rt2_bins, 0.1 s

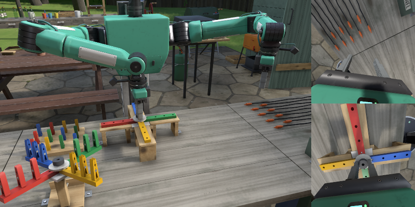R 536 -77 112, 0 0 -100, -100 -1 0, 27. L 545 459 194, 0 0 -100, 78 -63 0, 68. Base. Camera 1353 -202 566, -87 21 -44, 24 97 -1

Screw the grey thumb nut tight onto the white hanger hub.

0 128 128 128 128 128 128 254 128 128 128 128 128 128 98 128 128 128
